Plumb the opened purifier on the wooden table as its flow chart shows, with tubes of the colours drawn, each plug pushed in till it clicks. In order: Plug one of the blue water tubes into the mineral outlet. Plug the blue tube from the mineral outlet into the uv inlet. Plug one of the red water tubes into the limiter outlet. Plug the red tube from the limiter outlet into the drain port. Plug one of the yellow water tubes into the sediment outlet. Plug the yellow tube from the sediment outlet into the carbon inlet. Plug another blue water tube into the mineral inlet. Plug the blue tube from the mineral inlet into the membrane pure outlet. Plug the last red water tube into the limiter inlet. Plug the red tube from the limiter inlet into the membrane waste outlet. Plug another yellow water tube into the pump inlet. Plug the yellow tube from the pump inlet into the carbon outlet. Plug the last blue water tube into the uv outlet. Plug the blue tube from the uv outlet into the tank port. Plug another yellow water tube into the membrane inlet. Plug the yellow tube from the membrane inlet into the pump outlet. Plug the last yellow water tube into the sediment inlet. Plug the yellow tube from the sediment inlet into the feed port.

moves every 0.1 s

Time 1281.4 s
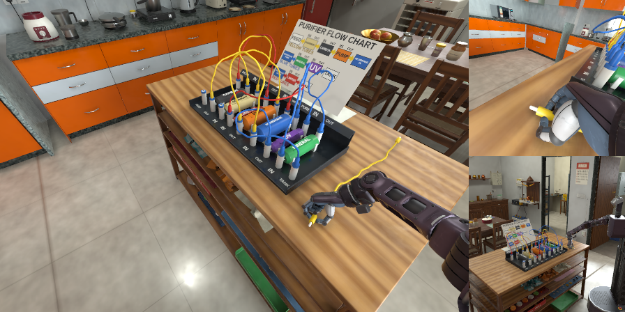C546 R558650328471587461422502562005t514526591i515552592m505537561r491534556l482533550e591583274 E510546

Rt500503500
Rt501502498i501495498r500500499
Rt501509495i502487494m500500499r500500498l500500499
Rt502516490i504481489m500500497l500500498
Rt502518489i504482488r500500497
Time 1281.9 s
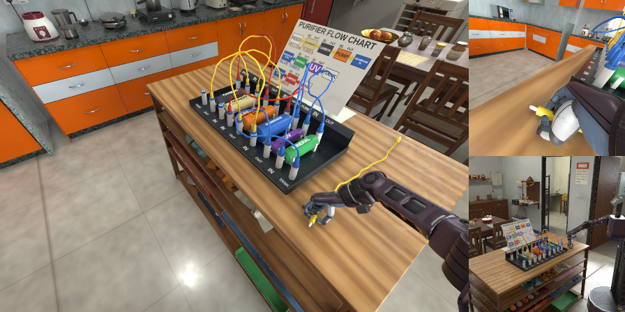C546 R558650328471587460421502562003t515528590i515549591m505537560r491534554l482533549e591583274 E510546

R499497499t502519489i504482488m500500497l501500498
R499493499m500500497r500500498l501500498
R499486500r500500498
R499480500i504481487m500500497r500500498l500500498
R499479499
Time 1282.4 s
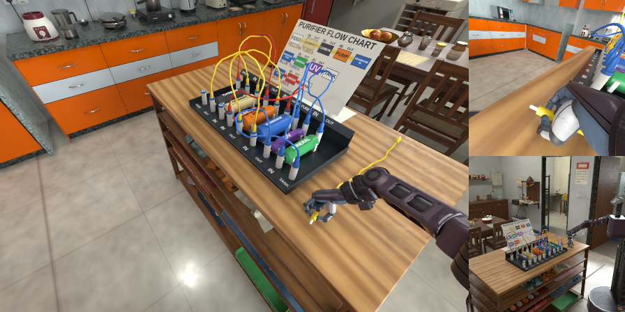C546 R558645328471587460422502562002t515528590i515550591m505537556r492534551l483533546e594581273 E510546

R499482499m500500498r500500498l500500498
R499489499
Rm500501498r500501498l500501498
hold
hold
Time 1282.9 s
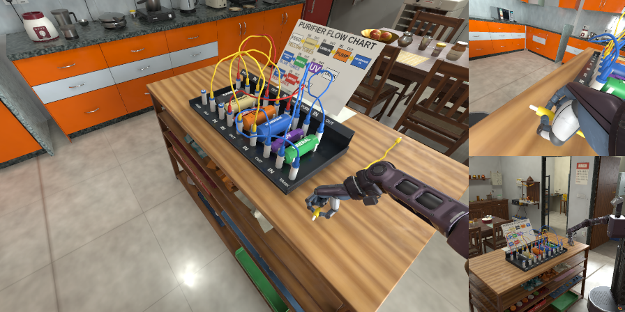C546 R558640328471587460422502562002t515528590i515550592m505538553r492534549l482534543e596578272 E510546

R498495499501500500500
R497490499503499500500r500501499l500501500e506492497
R496482498506498500500
R495476497509496500500
R494468496513495499500
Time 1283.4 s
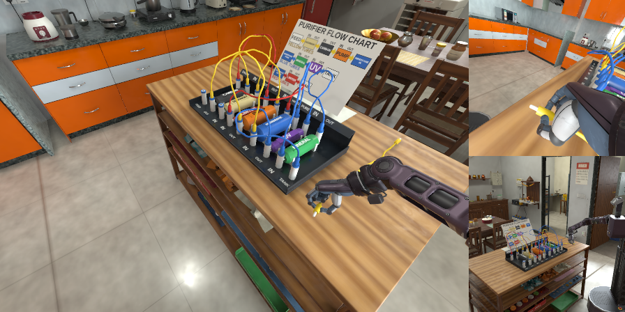C546 R556632328473591468419496559002t515528590i515549592m505538553r492535548l482535543e599574269 E510546

R493464496515494498500
R492463496516493498500
R492464496517493498500
R493465496518493497500e512483485
R493465496517493496500
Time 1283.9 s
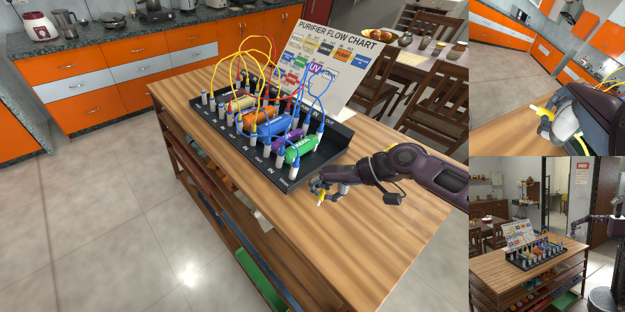C546 R553614327480598495412484545002t515528590i515549592m505538553r492535548l482535543e607566261 E510546

R492465496517493495500
R492466496517493495500
R493466496517493494500
R493466496517493493500
R492466496516493493500
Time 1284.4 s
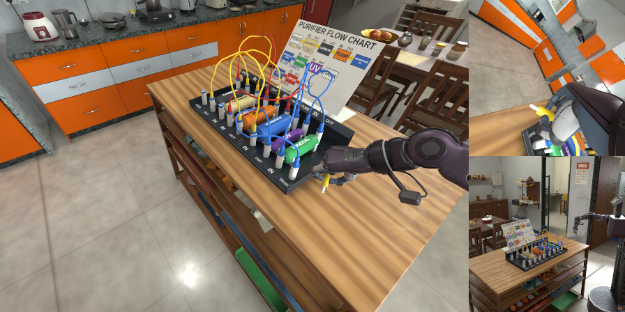C546 R550596326490597524406483528002t514528590i515549592m505538553r492535548l482535543e610559255 E510546

R492466496516493493500
R493467496516494492500e503484494
R493467496516494491500
R492467496515494490500
R492466496515494489500
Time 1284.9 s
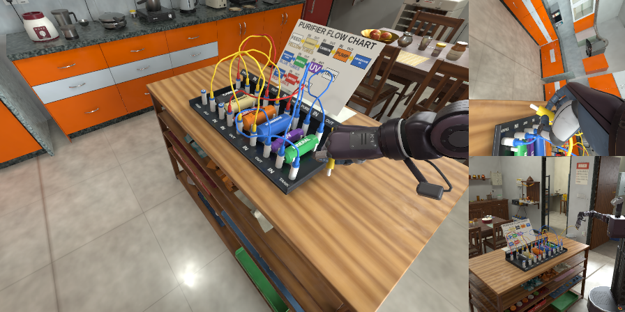C546 R547578325500587549401493514002t514529590i516549592m505538553r492535548l482535543e612552253 E510546

R492467496515494489500
R492467496514494489500
R492467496514494488500
R493467497514494487500
R493469497513495488500
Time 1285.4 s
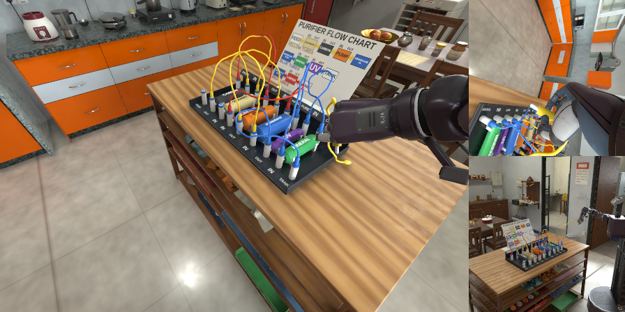C546 R544561324511570570401512504002t514529590i516549592m505538553r492535548l482535543e611545254 E510546

R493471497511495488500
R494475497510496489500
R494478497509497490500
R495481497507497492500
R495483498506497493500
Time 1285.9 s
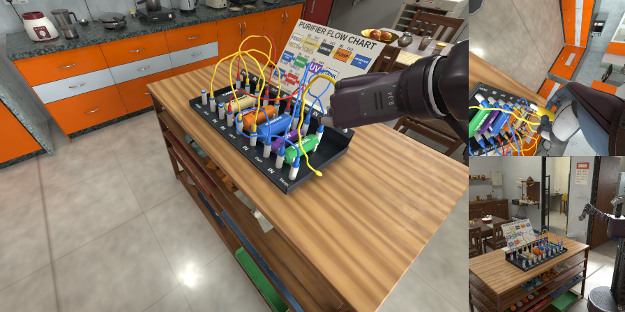C546 R542549323517556581404529500002t514529590i516549592m505538553r492535548l482535543e609539257 E510546

R496485499505498493500e497487501
R496486498505498493500e496488502
R496485498505498493500
R496485498505498493500
R496486499504498493500
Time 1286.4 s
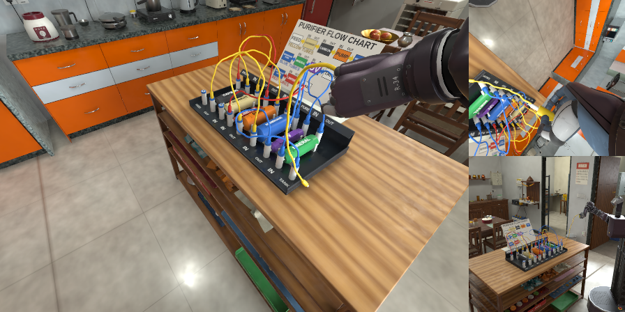C546 R541541323520546587409541500002t514529590i516549592m505538553r492535548l482535543e607534259 E510546

R495486498504498493500
R495485498504498494500
R496485498504498494500t504518489r500501499e496486498
R496485498504499495500e497484495
R496485498503499495500e496485496
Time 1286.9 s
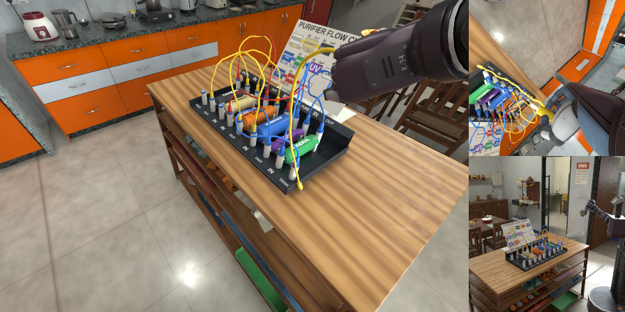C546 R540533322522537590413550500002t515529590i516549592m505538553r492536547l482535543e605527259 E510546

R496485498502499496500e496486497
R496485498502499497500e496486495
R496485498502499498500e496487496
R496485498501499498500e496487496
R496484499e495485495
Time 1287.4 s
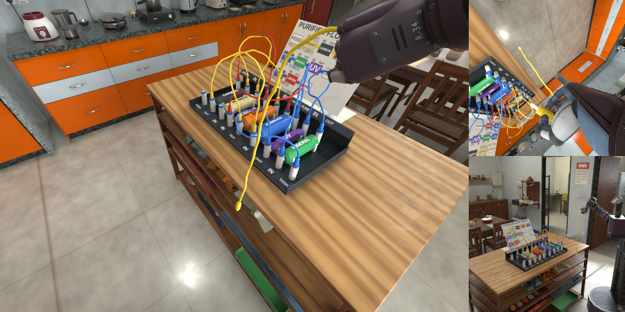C546 R538525322522534591416554500002t515528590i516549592m505538553r492536547l482535543e602520258 E510546

R495483498e495487496
R495482498e494489498
R495480498e494487496
R495481498e494485494
R495483498e495488495
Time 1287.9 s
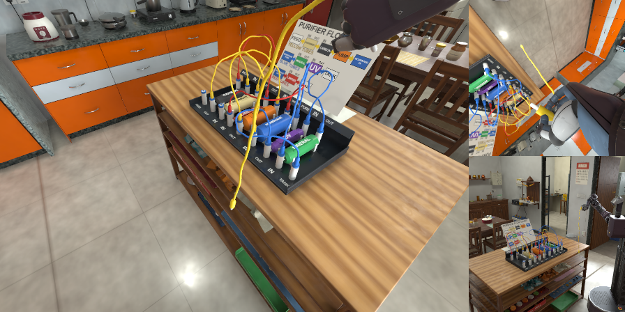C546 R537516321522534591416555500002t515528590i516549592m505538553r492536547l482535543e599513256 E510546

R497487499e496492496
R498492499e497494496
hold
hold
R498500500
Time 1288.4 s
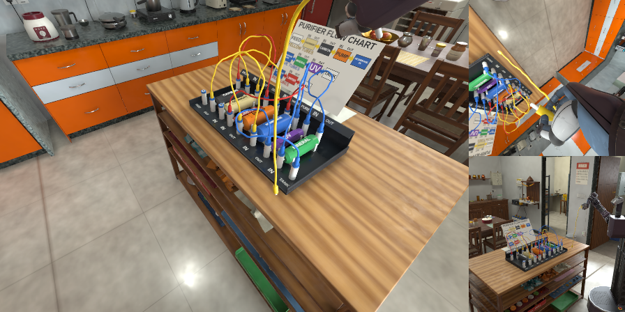C546 R536513320522534591416555500002t515528590i516549592m505538553r492536547l482535543e598509254 E510546

hold
hold
hold
hold
R498500500
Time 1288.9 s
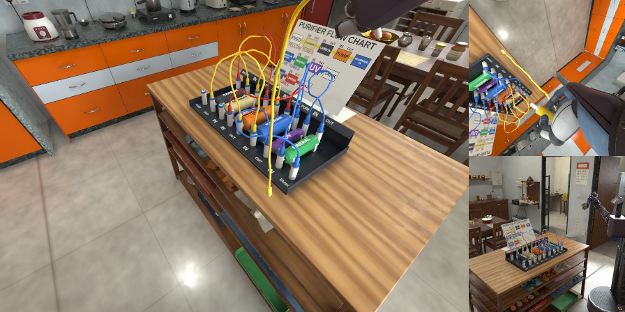C546 R536513321522534591416554500002t515528590i516549592m505538553r492536547l482535543e598509254 E510546

hold
hold
hold
hold
hold
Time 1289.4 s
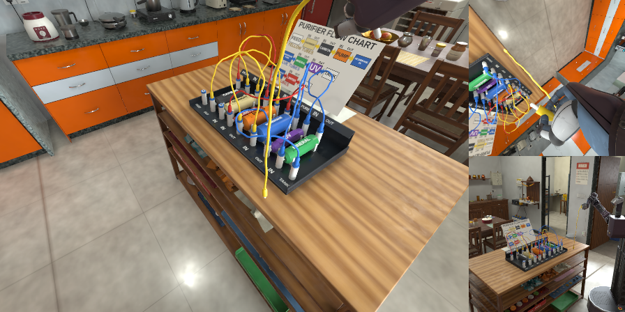C546 R536513321522534591416554500002t515528590i516549592m505538553r492536547l482535543e598509255 E510546

hold
hold
hold
hold
hold
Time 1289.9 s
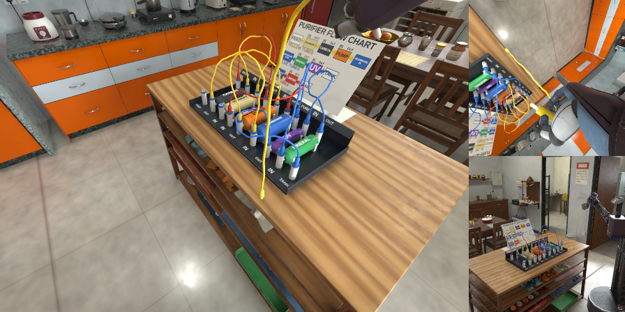C546 R536513321522534591416554500002t515528590i516549592m505538553r492536547l482535543e598509255 E510546

hold
hold
hold
hold
hold
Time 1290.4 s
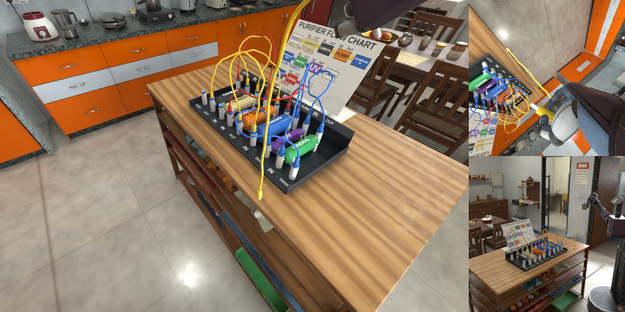C546 R536513321522534591416554500002t515528590i516549592m505538553r492536547l482535543e598509255 E510546

hold
hold
hold
hold
hold
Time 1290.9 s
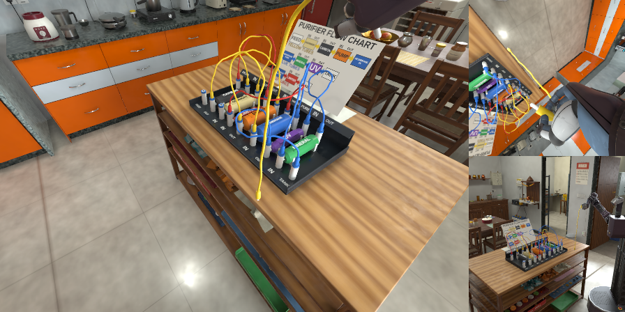C546 R536513321522534591416554500002t515528590i516549592m505538553r492536547l482535543e598509255 E510546

hold
hold
hold
hold
hold
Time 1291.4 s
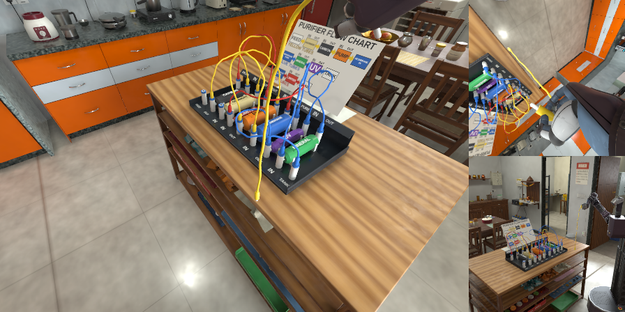C546 R536513321522534591416554500002t515528590i516549592m505538553r492536547l482535543e598509255 E510546

hold
hold
hold
hold
hold
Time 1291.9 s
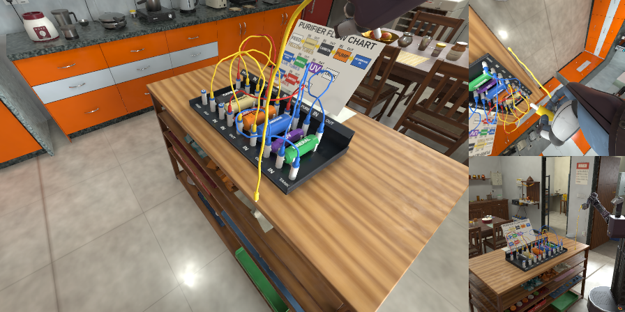C546 R536513321522534591416554500002t515528590i516549592m505538553r492536547l482535543e598509255 E510546

hold
hold
hold
hold
hold
B501502499
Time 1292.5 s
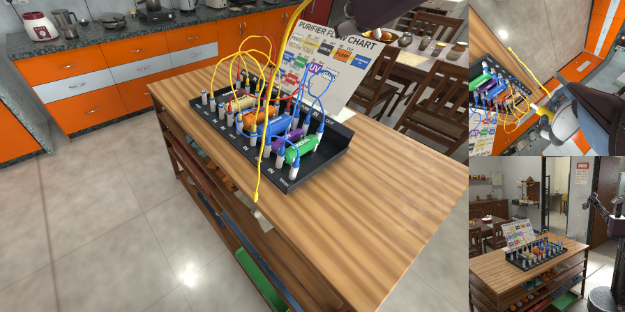C546 R536513321522534591416554500002t515528590i516549592m505538553r492536547l482535543e598509255 E510546

B502506497
B504511495
B506516494
B508520492
B509524489
